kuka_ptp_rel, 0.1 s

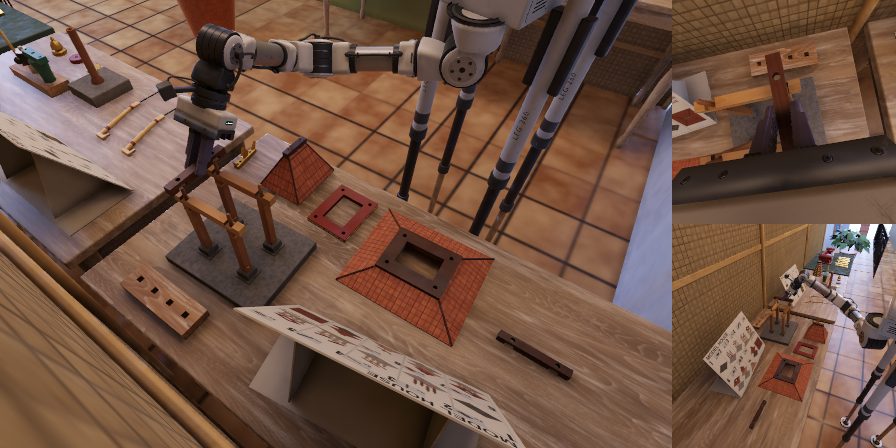R joints 61 80 -61 90 -107 84 8, 871 -173 262, 56 13 -82, 24 -97 1, 17. Torso joints 641. Base. Camera 1051 418 776, -43 -45 -78, -73 69 0

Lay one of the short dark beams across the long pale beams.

PTP_REL {A1 0.13, A2 -0.30, A3 -0.21, A4 0.19, A5 -0.20, A6 -0.20, A7 -0.01}
GRIP(0.0)
